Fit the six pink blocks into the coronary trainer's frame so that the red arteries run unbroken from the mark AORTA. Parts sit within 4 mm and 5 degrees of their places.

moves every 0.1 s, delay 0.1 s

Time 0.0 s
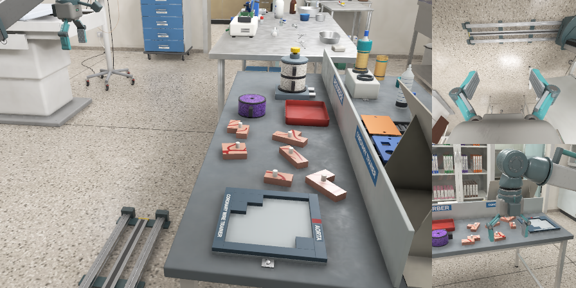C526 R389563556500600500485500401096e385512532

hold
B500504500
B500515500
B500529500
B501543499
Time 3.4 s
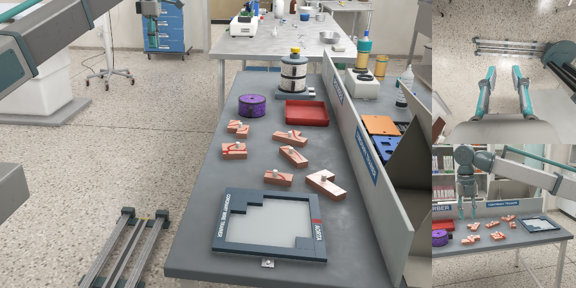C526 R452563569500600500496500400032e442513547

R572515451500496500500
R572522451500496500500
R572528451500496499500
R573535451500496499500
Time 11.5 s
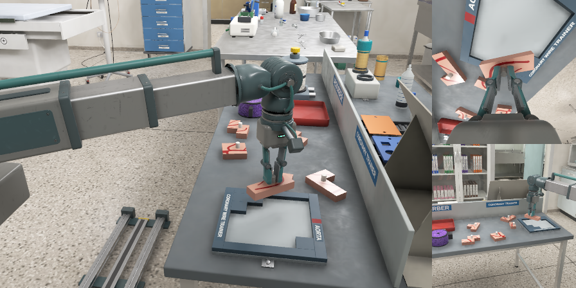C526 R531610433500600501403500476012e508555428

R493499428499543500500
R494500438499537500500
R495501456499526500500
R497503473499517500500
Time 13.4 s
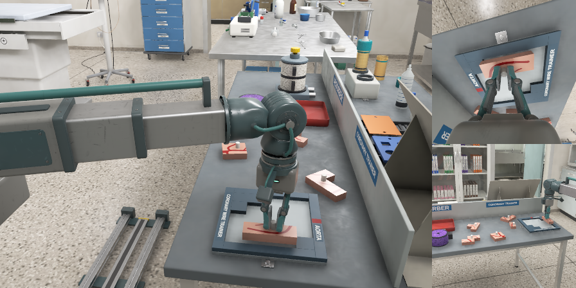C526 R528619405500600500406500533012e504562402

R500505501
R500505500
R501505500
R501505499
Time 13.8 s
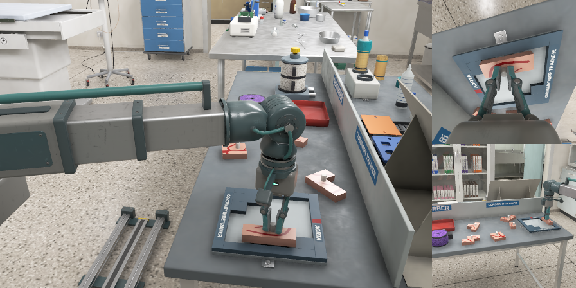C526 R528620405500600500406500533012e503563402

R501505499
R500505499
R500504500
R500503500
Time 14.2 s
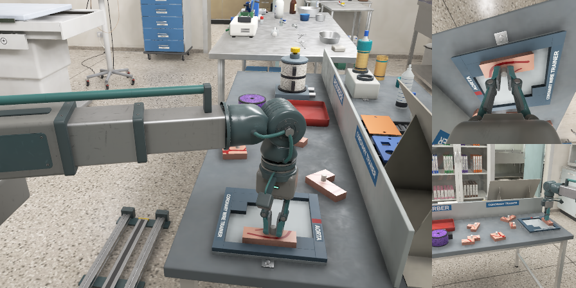C526 R528622405500600500406500533012e504565402

R500502500
hold
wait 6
R500501499500500500513
hold
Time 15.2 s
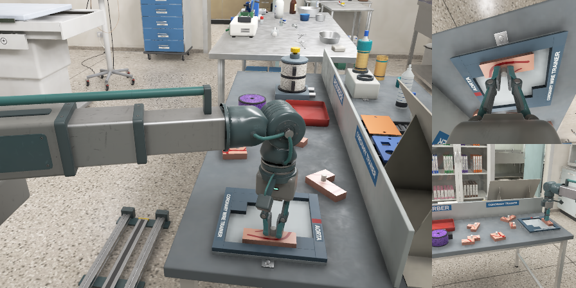C526 R528623405500600500406500533012e504566402

hold
hold
hold
hold
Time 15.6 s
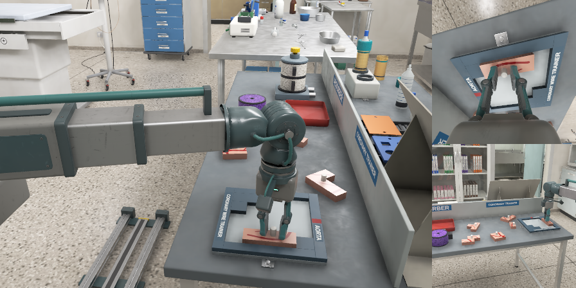C526 R528623405500600500406500533025e503566401

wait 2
R500498500
R500495500
R500487500
R499480501
R499475504
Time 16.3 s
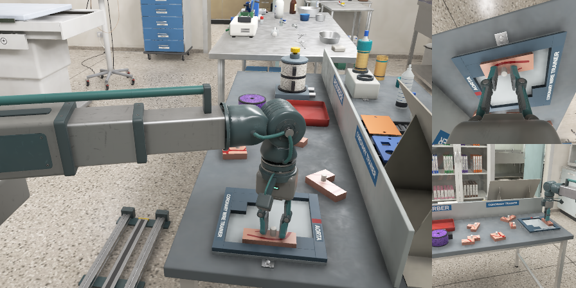C526 R528621405500600500406500533025e503565401

R499474509
R497480523
R496486539500500500507
R493493557
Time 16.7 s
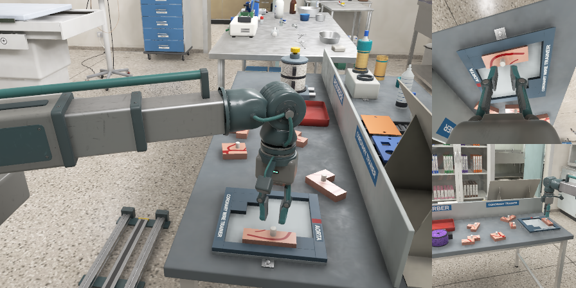C526 R528613409500600500406500533025e503557407

R491497570
R490499579
R490500583
R489500585
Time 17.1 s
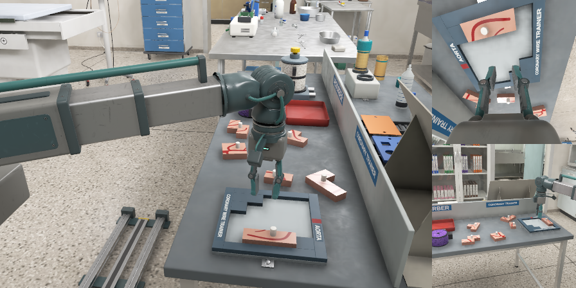C526 R525612428500600499406501533032e501556421

R489500585501499500500
R489500585
R489500585
R489500585
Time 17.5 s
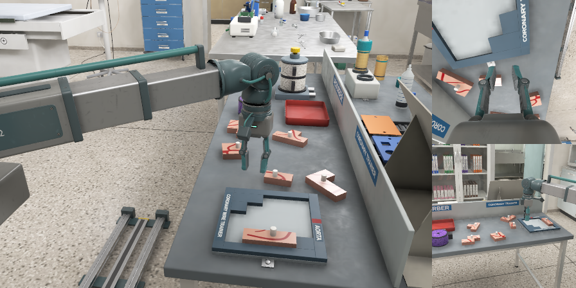C526 R522612455500600500405501533032e499556445

R489500585
R489501584
R490503582
R491508575
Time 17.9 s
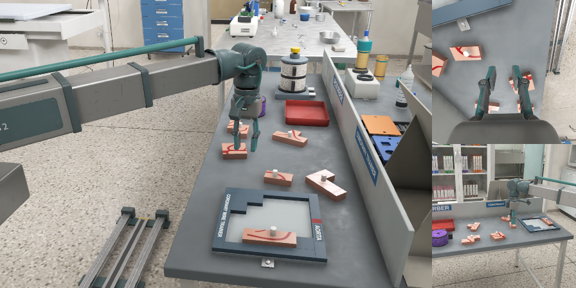C526 R519612482500600500405501532032e498556469

R492513564
R494516545
R496517528
R498514513
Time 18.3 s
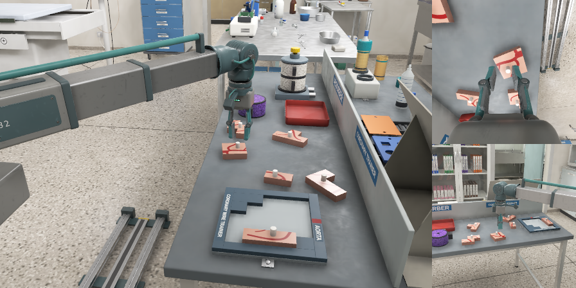C526 R516615504500600500405500532032e497559488

R499510506
hold
R500502501500499500500
R500500500
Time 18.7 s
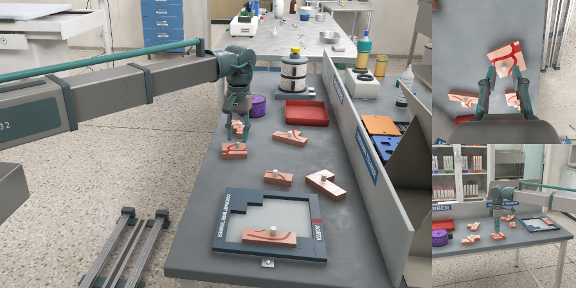C526 R516619507500600500405500532032e496562491

hold
hold
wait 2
R500501500
R501502501
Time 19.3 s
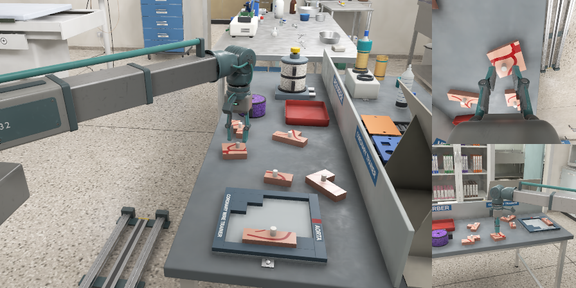C526 R516619507500600500405500532032e496562491

R501506501
R501510501
R500512501
R500513500
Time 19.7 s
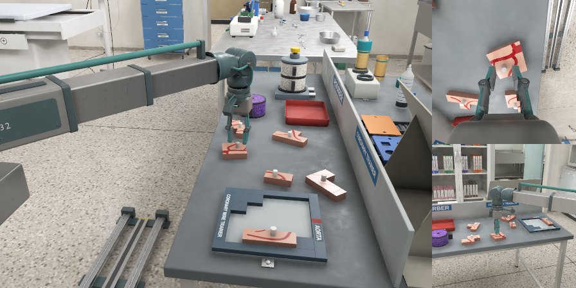C526 R516621508500600500405500532032e497564492

R500510500
R500507500
R500504500
hold
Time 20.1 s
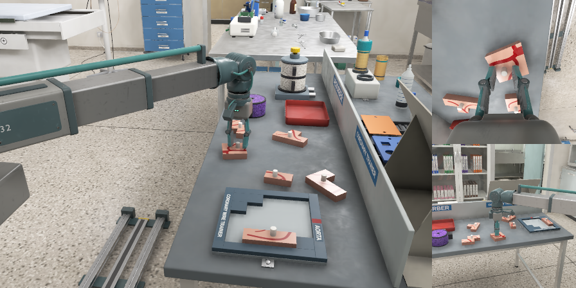C526 R516624508500600500405500532032e497567492

R500501500500500500468
R500500500
hold
hold
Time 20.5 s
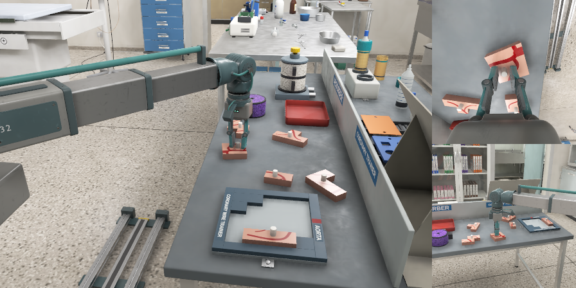C526 R516624508500600500405500532017e497567492

hold
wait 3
R500497500
R500493500
R500484500
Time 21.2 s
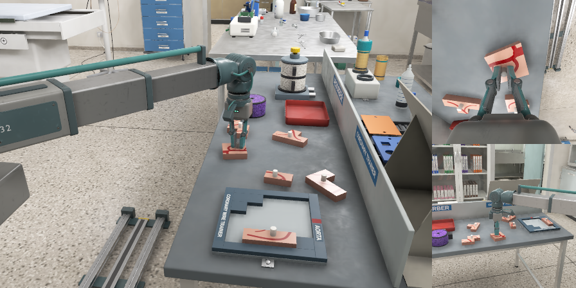C526 R516624508500600500405500532012e497567492

R500475499
R500468498500498501500
R501466494500495501500
R503472486500487500500
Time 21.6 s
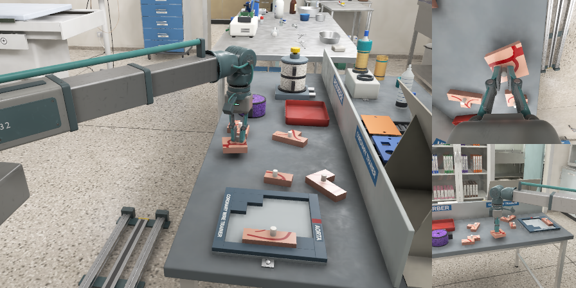C526 R516618507500600500405500531012e497561492

R506482475500477500500
R509490463500467500500
R512496454500458500500
R513499449500453500500
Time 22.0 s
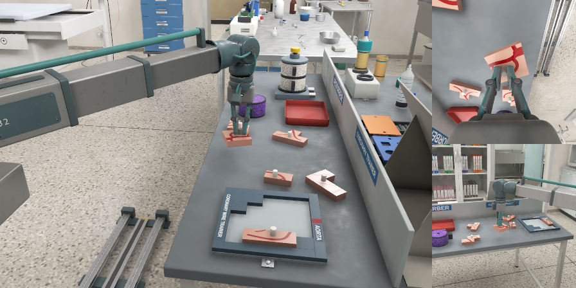C526 R518611501500600500401500511012e498555486

R513500446500451500500
R513500445500450500500
R513499445499449500500
R514499445499449500500
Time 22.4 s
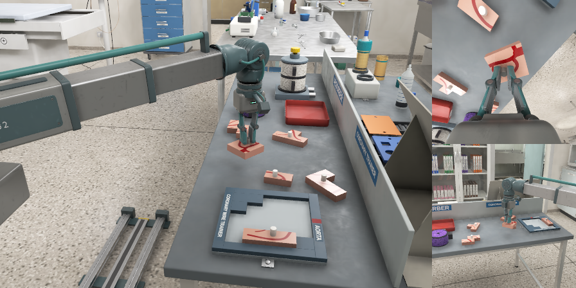C526 R522610484500600501409500459012e501555470

R514499446499449500500
R514500445500449500500
R513500445500449500500
R513500445500449500500
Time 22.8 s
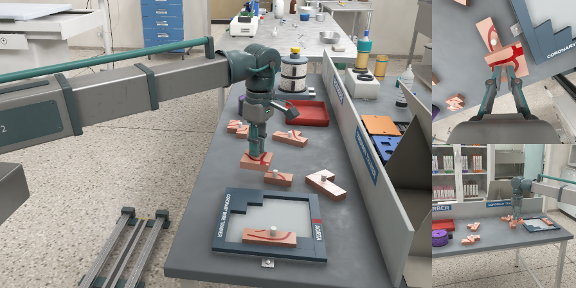C526 R526610467500600500445500417012e504555455

R513500446500449500500
R514500446500449500500
R514500445499449500500
R514499445499449499500
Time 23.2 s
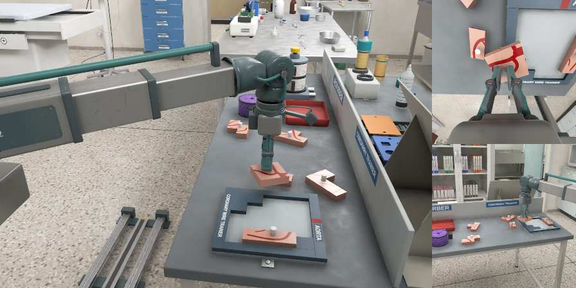C526 R530610449500600501498501400012e508555439

R513499445499449499500
R513499446500449500500
R513500447500450500500
R512500452500455500500
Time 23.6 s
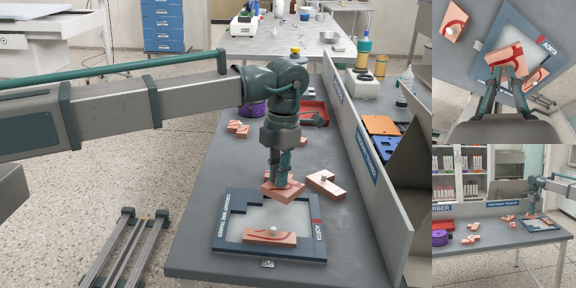C526 R535610431500600500552500414012e511555424

R510500459500462500500
R507500471499472500500
R504502482499482500500
R502506491
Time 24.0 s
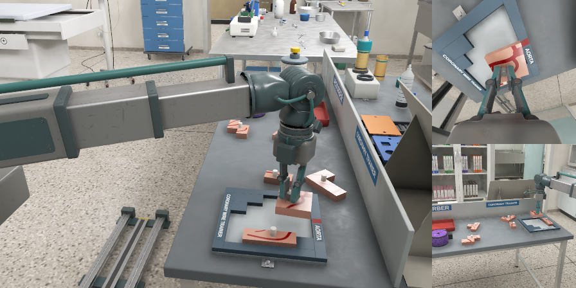C526 R538610418500600500584501445012e514555412

R501510496
R500513499
R500514500
R500511500
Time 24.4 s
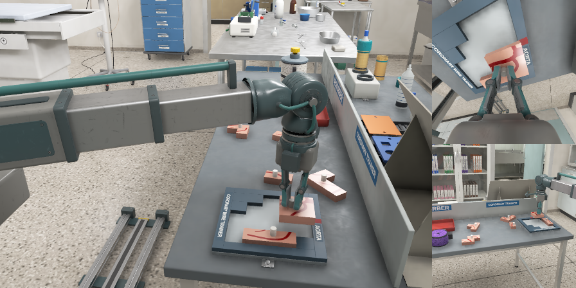C526 R539613415500600500588500452012e514557411

R500507500
hold
hold
hold
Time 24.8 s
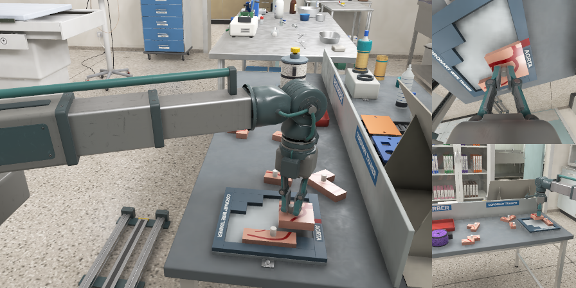C526 R539616415500600500588500452012e514560411

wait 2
R500500500
R500501500
R500502500
R500502500500499500500
R500504500
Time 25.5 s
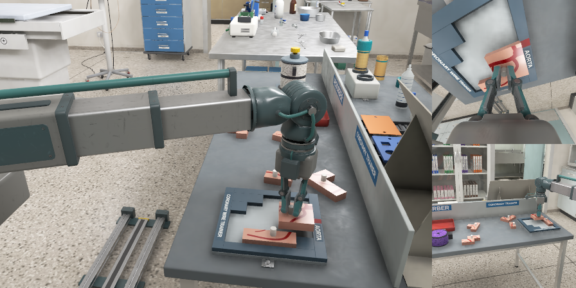C526 R539617415500600500588500452012e514560411

R500505500
R500506500
R500506500
R500506500
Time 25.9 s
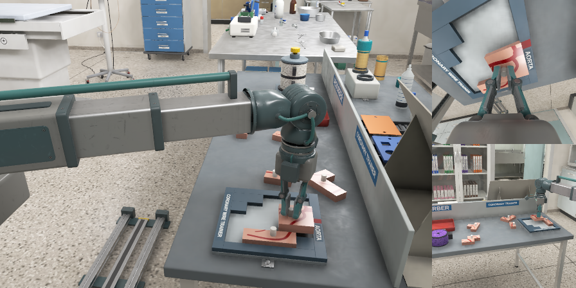C526 R539619415500600500588500453012e515562411

R500507500
R500506500
R500506500
R500505499
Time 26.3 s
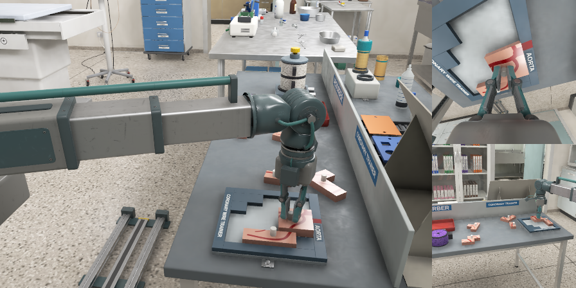C526 R539621415500600500588500453012e515564411

R500505499
hold
R500503500
hold
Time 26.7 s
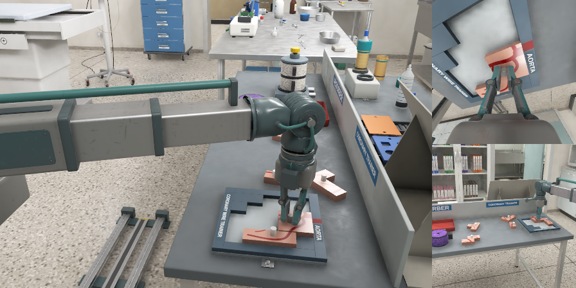C526 R539622415500600500588500453012e515565410

hold
hold
R500500500500501500513
hold
hold
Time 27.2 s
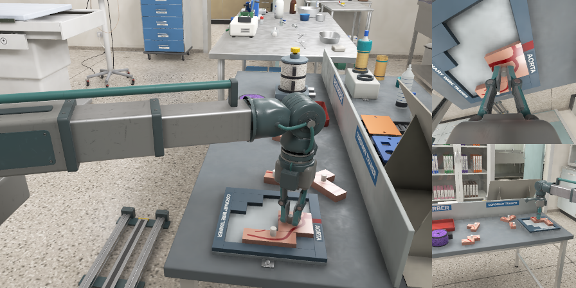C526 R539622415500600500588500452013e515565410

hold
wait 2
R500499500
R500496500
R500488500
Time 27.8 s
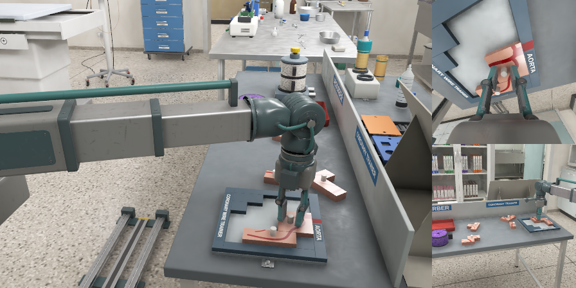C526 R539622415500600500588500452025e515565410

R500481501
R501475503
R502474508
R504479522
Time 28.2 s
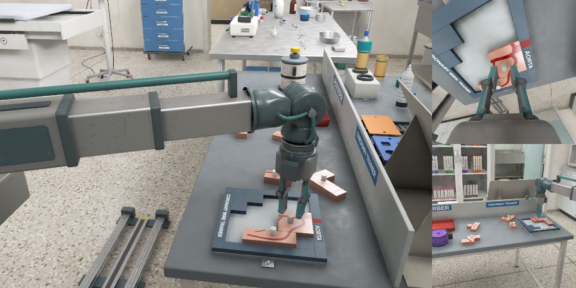C526 R539616415500600500588500452025e515561411

R507486537500500500507
R510493555
R512497568
R513499576
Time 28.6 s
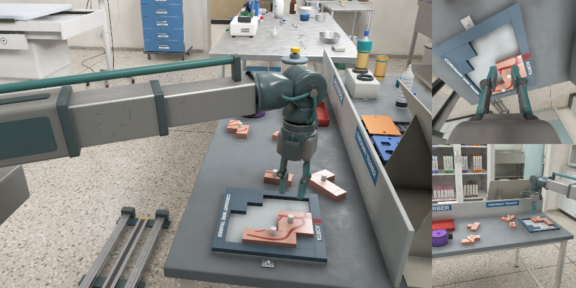C526 R542612431500600500588500452032e518556424

R514500580
R514500581501501500500
R514500582
R514500582
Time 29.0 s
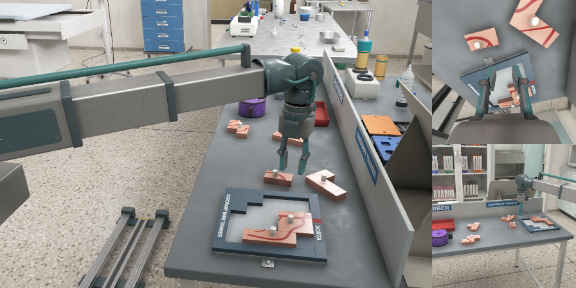C526 R546612456500600500587500451032e524556447

R513500582
R514500582
R514500581500501500500
R514500581
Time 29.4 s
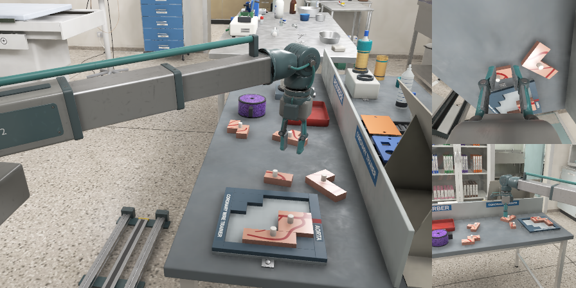C526 R550612479500600500587500451032e528556465

R514500581
R513501581
R513503580
R512508572
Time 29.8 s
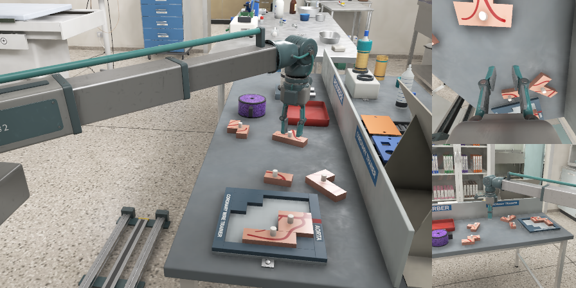C526 R555612505500600499587500450032e534556489

R511513561
R507516543
R505517526
R502514513
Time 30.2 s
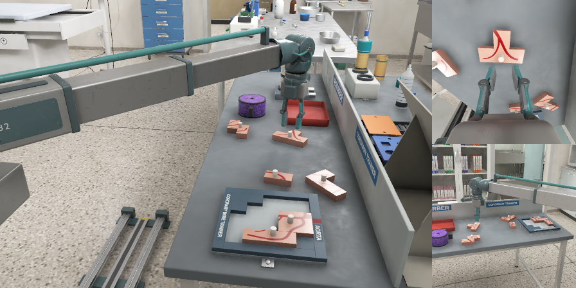C526 R558616524499600499587500450032e538559509

R501509506
hold
hold
hold
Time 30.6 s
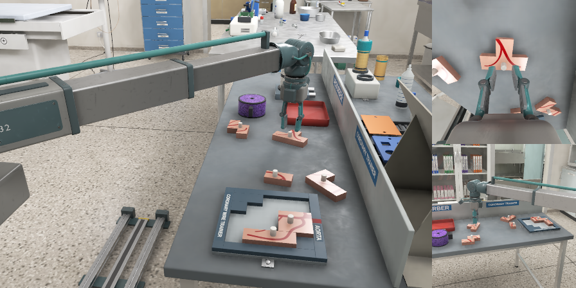C526 R558619526500600500587500450032e539562512

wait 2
R500501499
R499503500
R499507500
R499510500
R500513500
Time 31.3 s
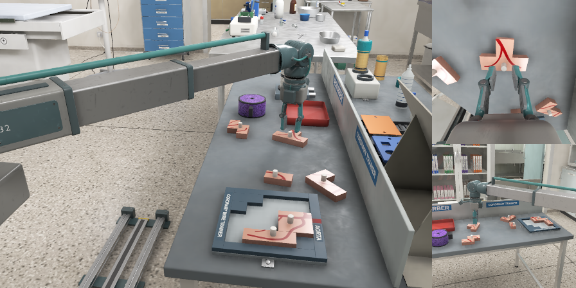C526 R558620526500600500587500450032e539563511

R500514500
R500512500
R500508500
hold
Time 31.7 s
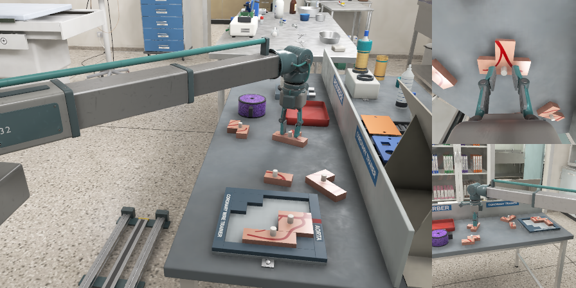C526 R558624526500600500587500450032e538567511

hold
R500500500500501500468
hold
hold
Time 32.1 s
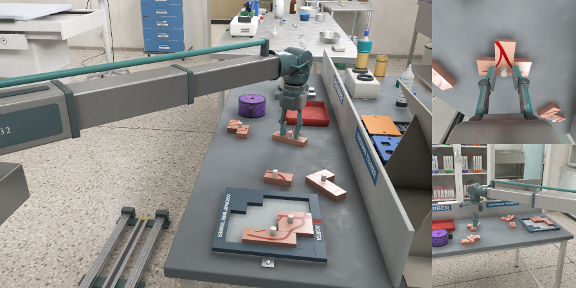C526 R558625526500600500587500450032e538567511

hold
hold
hold
hold
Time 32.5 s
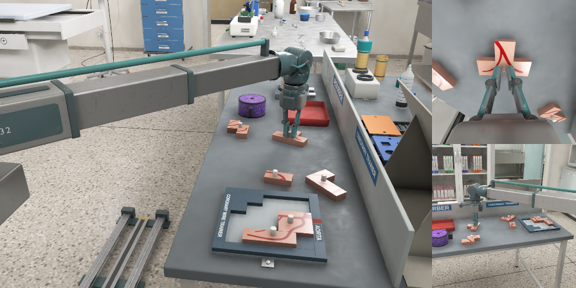C526 R558625526500600500586500450012e538567511

hold
R500498500
R500494500
R500484500
R500474499
R498467497
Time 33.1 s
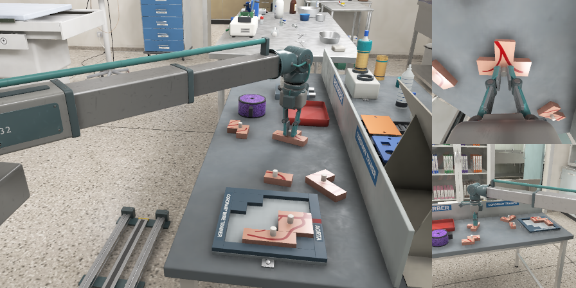C526 R558623526500600500586500450012e538566512

R496466492500502500500
R490472478500506500500
R484481463500511500500
R476490445500516500500
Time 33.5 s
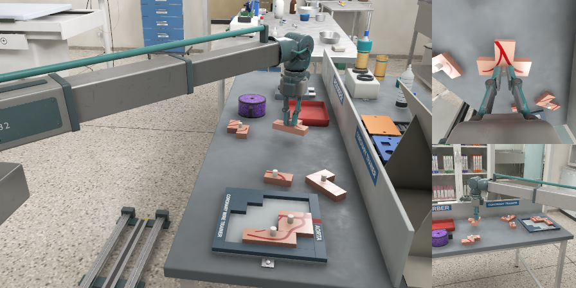C526 R557613524500600500585500448012e537557509

R470495433500520500500
R466498424500522500500
R465499421500523500500
R464500420500523500500
